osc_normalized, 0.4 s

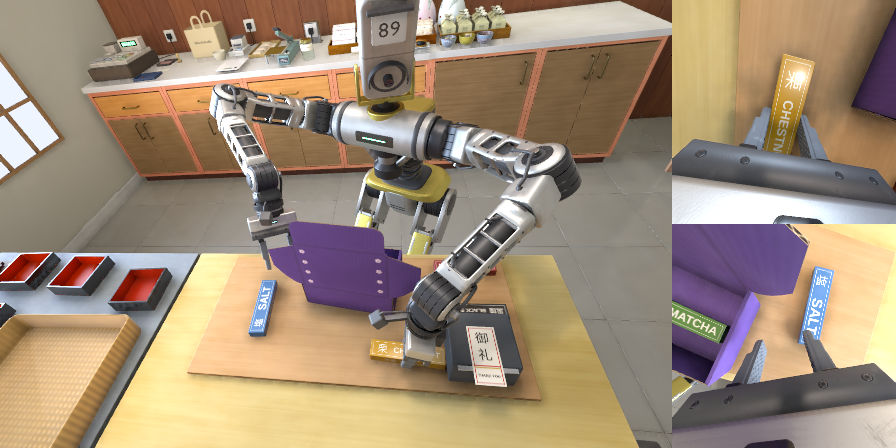R 501 -51 98, 34 27 -90, 81 -57 14, 52. L 525 300 26, 9 -19 -98, -92 -39 0, 37. Base. Camera 825 436 700, -55 -49 -67, -56 82 -13

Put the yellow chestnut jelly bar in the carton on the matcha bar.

[0.149, -0.034, -0.074, 0.116, -0.027, -0.216, 0.06, 0.016, -0.040, 0.135, 0.000, 0.000, 0.000, 0.37, 0.000, 0.000, 0.000]
